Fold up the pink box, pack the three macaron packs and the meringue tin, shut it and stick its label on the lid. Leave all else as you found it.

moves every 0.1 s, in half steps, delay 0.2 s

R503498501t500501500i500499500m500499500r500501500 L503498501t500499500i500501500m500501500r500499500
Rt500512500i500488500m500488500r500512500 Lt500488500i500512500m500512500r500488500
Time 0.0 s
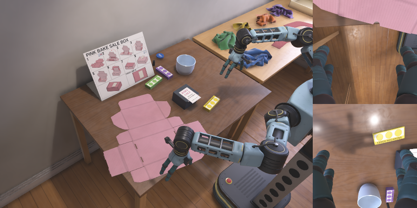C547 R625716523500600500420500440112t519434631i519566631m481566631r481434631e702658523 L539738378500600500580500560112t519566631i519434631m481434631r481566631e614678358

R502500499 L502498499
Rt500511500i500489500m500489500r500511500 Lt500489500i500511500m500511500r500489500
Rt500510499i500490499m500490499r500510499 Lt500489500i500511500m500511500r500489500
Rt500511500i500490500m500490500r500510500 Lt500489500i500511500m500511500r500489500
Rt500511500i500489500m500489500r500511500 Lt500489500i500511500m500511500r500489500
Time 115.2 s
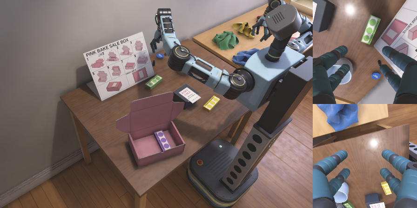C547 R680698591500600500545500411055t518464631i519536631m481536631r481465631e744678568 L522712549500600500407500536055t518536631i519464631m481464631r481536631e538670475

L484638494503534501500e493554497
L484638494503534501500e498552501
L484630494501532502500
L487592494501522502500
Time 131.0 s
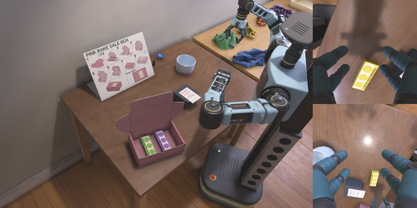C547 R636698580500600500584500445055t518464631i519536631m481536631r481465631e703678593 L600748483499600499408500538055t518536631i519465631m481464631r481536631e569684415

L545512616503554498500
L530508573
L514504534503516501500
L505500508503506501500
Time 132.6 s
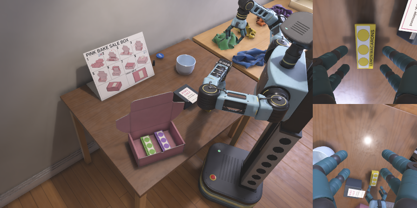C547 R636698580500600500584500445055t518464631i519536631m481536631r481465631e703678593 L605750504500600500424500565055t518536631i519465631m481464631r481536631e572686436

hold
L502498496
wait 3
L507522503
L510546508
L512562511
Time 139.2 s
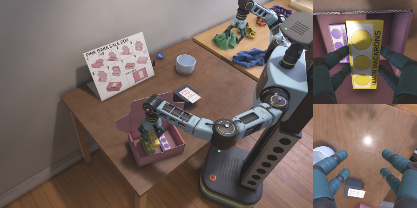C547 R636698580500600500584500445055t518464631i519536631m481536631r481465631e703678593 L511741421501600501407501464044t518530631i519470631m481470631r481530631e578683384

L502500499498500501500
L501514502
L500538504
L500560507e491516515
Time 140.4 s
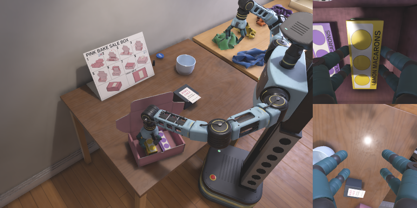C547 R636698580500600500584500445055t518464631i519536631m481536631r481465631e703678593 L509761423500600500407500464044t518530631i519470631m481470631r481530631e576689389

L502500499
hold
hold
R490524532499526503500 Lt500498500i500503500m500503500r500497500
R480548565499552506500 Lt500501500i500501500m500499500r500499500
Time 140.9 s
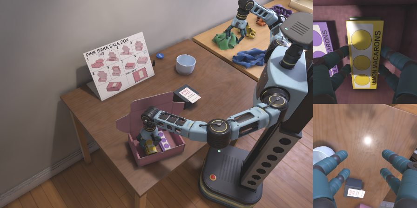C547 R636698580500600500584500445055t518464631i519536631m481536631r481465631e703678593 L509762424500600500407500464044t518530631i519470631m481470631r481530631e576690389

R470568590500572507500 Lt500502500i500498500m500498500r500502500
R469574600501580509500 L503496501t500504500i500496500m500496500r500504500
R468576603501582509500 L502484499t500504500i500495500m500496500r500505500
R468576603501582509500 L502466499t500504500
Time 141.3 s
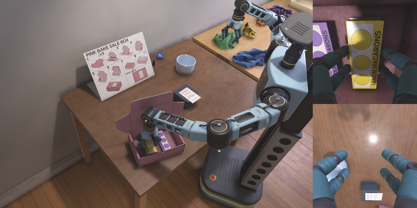C547 R631707592497600500561502421055t518464631i519536631m481536631r481465631e705678592 L509762424500600500407500464048t518532631i519468631m481468631r481532631e576690389

R468576603503582508500 L502436496
R468578603503582508500 L506412491
R465578602504582510500 L521394484500504500500m500499500
R465578602502582511500 L539388480500508500500e524456452
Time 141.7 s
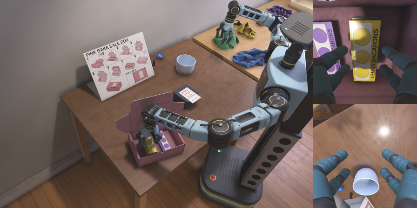C547 R626720609494600502519503402055t518464631i519536631m481536631r481465631e703679593 L510754423500600500407500464055t518535631i519464631m481465631r481535631e577687387

R467576601502582511500 L568392476500516500500
R468574603503584508500 L591402476501522497500
R468576603503584508500 L608412476501526497500
R465576602503582508500 L614416478501528497500
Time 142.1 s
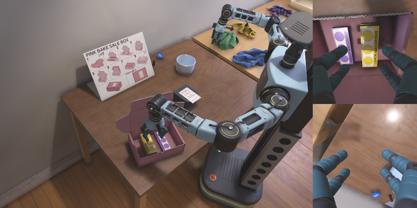C547 R620732627491599505472502404055t518464631i519536631m481536631r481465631e696681595 L518736420499600500404499471055t518536631i519464631m481465631r481535631e583680377

R465576602504582510500 L615416477499528498500
R468574596504578510500 L615416477499528498500
R477552569504558507500 L615416477501528497500
L617418476500530496500
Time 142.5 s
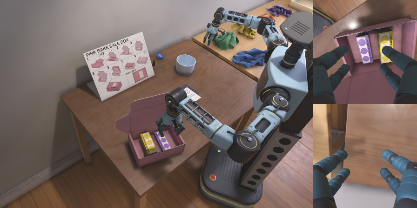C547 R614745644490599510432500427055t518464631i519536631m481536631r481465631e684685597 L537722416498600500401498486055t518536631i519464631m481464631r481536631e594678365

L617418476500530496500
L612420474500528496500
R502500499 L587438480501522497500
L560458486501516497500
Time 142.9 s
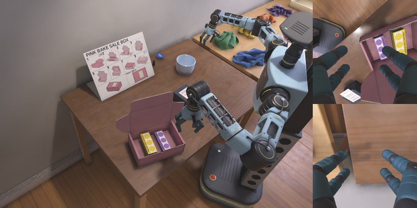C547 R613748648490599512422500437055t518464631i519536631m481536631r481465631e680687597 L555708412499600500400499503055t518536631i519464631m481464631r481536631e605678358

L540474491
L529480493498508497500
L527482495499506498500
L529480493499506498500
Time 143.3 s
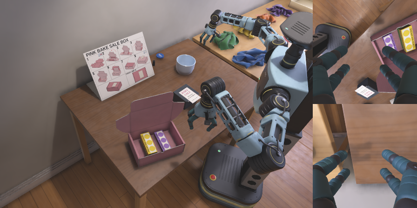C547 R613749649490599513422500437055t518464631i519536631m481536631r481465631e680687596 L563702410499600500400499510055t518536631i519464631m481464631r481536631e609678356

L529482493502506499500
L527482495502506499500
L525482494500506500500e510496496
Le504496500
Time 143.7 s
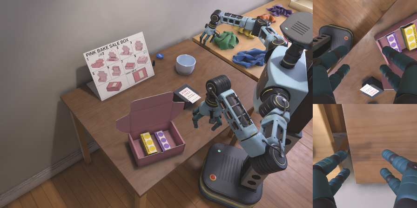C547 R613749648490599513422500437055t518464631i519536631m481536631r481465631e680687596 L568699409500600500401500513055t518536631i519464631m481464631r481536631e610678355

L510492496e503496501
Le499498503
Le499498503
Le499498503
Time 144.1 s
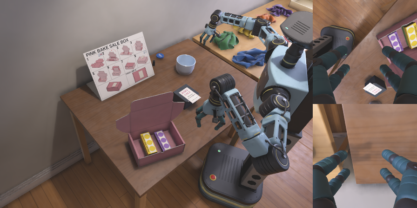C547 R613749648490599513422500437055t518464631i519536631m481536631r481465631e680687596 L570697409500600500401500515055t518536631i519464631m481464631r481536631e611678355

hold
hold
hold
hold
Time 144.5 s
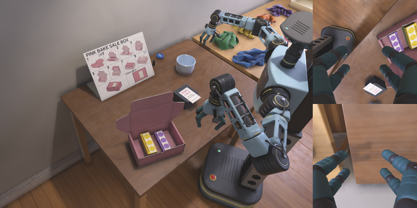C547 R613749648490599513422500437055t518464631i519536631m481536631r481465631e680687596 L570697409500600500401500515055t518536631i519464631m481464631r481536631e611678354

B504502503
B513509511
B525517521
B536525530
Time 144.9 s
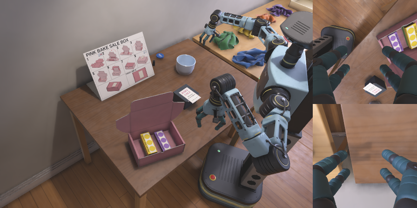C547 R609749648489599512423500436055t518464631i519536631m481536631r481465631e675687596 L569697407499600500401499514055t518536631i519464631m481464631r481536631e610677353

B544530536
B547533539
B546532539
B542529535
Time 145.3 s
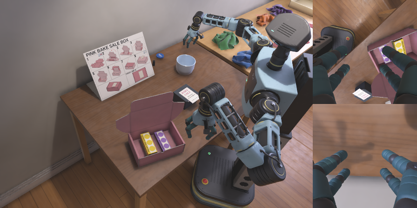C547 R568749633489599512430501428055t518464631i519536631m481536631r481465631e641687590 L553698390500600500400500503055t518536631i519464631m481464631r481536631e601678341

B534523528
B523516519
R507498503498500501500 B511508510
hold
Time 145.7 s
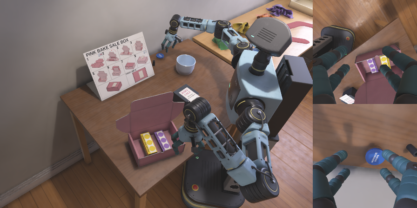C547 R535749618488599511437501422055t518464631i519536631m481536631r481465631e613687582 L542698374500600500400500494055t518536631i519464631m481464631r481536631e595678331

R508500505
hold
hold
hold
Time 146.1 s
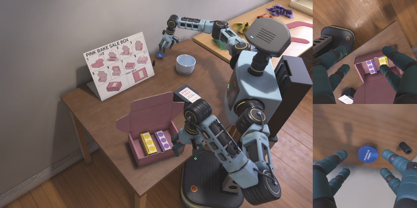C547 R536748618487599510437500422055t518464631i519536631m481536631r481465631e611687581 L544697375499600500400499494055t518536631i519464631m481464631r481536631e595678330

hold
hold
hold
hold
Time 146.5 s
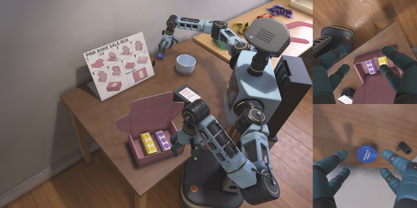C547 R535749618488599510437500422055t518464631i519536631m481536631r481465631e611687581 L543697374500600500400500494055t518536631i519464631m481464631r481536631e595678330

hold
hold
hold
R487520506501500502500
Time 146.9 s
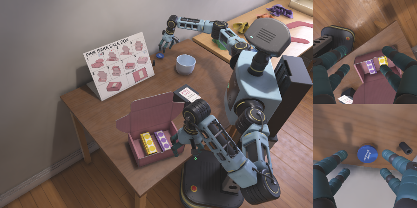C547 R535749618488599510437500422055t518464631i519536631m481536631r481465631e611687581 L543697374500600500400500494055t518536631i519464631m481464631r481536631e595678330

R471542514502500503500
R461560517503500505500
R460566516505500504500
R471566511
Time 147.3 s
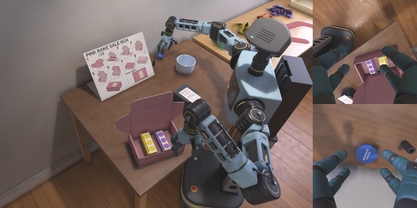C547 R531754620487599510437500422055t518464631i519536631m481536631r481465631e606689579 L543697374500600500400500494055t518536631i519464631m481464631r481536631e595678330

R487562506
R497554502
R500544500501500502500
R502528499
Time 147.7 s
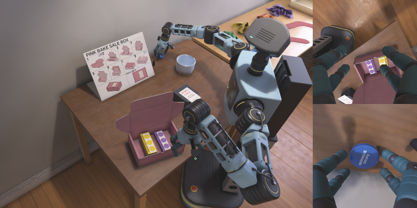C547 R527765621486598512437500422055t518464631i519536631m481536631r481465631e599694576 L543697374500600500400500494055t518536631i519464631m481464631r481536631e595678330

R502514499
hold
hold
hold
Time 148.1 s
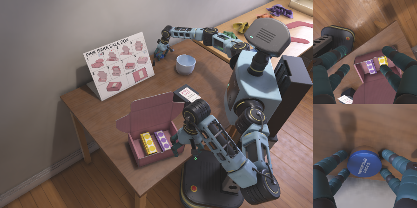C547 R527769621485598512437500422055t518464631i519536631m481536631r481465631e598696575 L543697374500600500400500494055t518536631i519464631m481464631r481536631e595678330

Rt500505500i500495500m500495500r500505500
hold
Rt500505500i500495500m500495500r500505500
Rt500505500i500495500m500495500r500505500
Rt500505500i500495500m500495500r500505500
Rt500505500i500495500m500499500r500501500
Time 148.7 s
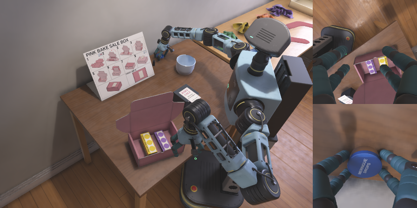C547 R527769621485598512437500422046t518469631i519531631m481532631r481469631e598696576 L543697374500600500400500494055t518536631i519464631m481464631r481536631e595678330

Rt500502499i500496499m500496499r500503499
Rt500505499i500491498m500491498r500509498
Rt500508498i500486497m500485497r500514497
Rt500509498i500486497m500485497r500514497
Rm500486497
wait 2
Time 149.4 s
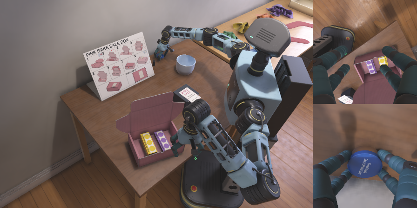C547 R527769621485598512437500422040t518472631i519528631m481529631r481471631e598696576 L543697374500600500400500494055t518536631i519464631m481464631r481536631e595678330

R502484499
R502468499
R501440494
R502420485500498500500
R500416448500486500500
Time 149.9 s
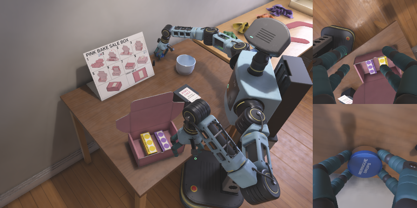C547 R527765621485598512437500422040t518472631i519528631m481529631r481471631e600694576 L543697374500600500400500494055t518536631i519464631m481464631r481536631e595678330

R497424405500474500500
R496436367500464500500
R495444347500460500500e540474515
R495450335497458499500
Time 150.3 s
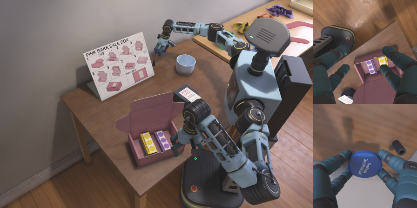C547 R526752609484598511447501415040t518472631i519528631m481529631r481471631e608689580 L543697374500600500400500494055t518536631i519464631m481464631r481536631e595678330

R495452331497458499500
R496454330497458499500
R495454331497458499500
R492464334497466499500
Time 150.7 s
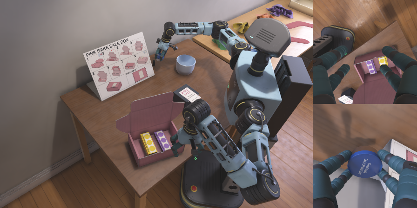C547 R524744582482598507468501405040t518472631i519528631m481529631r481471631e611686581 L543697374500600500400500494055t518536631i519464631m481464631r481536631e594678330

R491476347499476498500
R493486391
hold
hold
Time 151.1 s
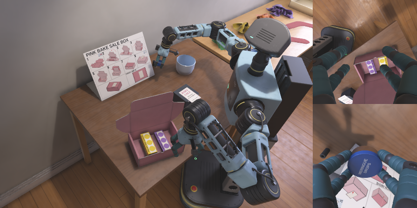C547 R522739557481598504483501401040t518472631i519528631m481529631r481471631e605687580 L543697374500600500400500494055t518536631i519464631m481464631r481536631e594678330

R501498494498498501500
hold
hold
B500501499
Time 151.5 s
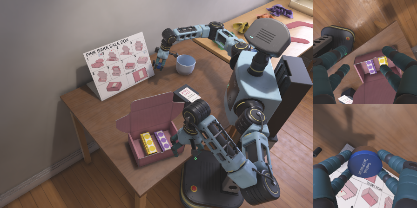C547 R522739555481598504484501401040t518472631i519528631m481529631r481471631e604687579 L543697374500600500400500494055t518536631i519464631m481464631r481536631e595678330

B498506495
B497512490
R502498496500500500500 B495518484
B494524479
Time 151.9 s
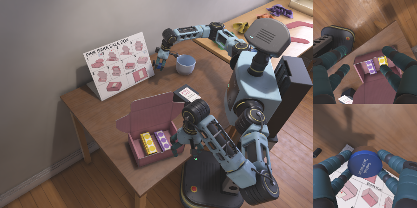C547 R524739554481598503483500402040t518472631i519528631m481529631r481471631e607687577 L542697374500600500400500496055t518536631i519464631m481464631r481536631e593678328

B492531473
B491536469
B490541464
B489546460
